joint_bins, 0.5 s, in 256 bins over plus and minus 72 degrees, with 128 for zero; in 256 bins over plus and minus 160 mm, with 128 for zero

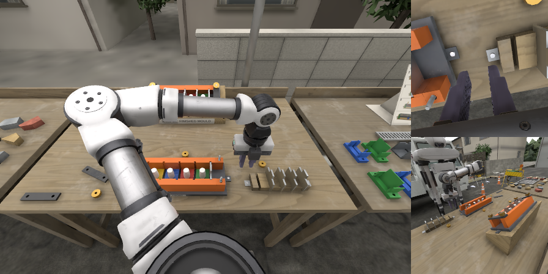R joints -44 109 86 128 73 82 -84, 581 -141 112, 0 1 -100, 0 -100 -1, 22. Torso joints 598. Base. Head 0 45. Camera 251 0 572, 71 0 -71, 0 -100 0

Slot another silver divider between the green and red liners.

155 129 132 115 128 128 115 52 128 128 128 128 128 128
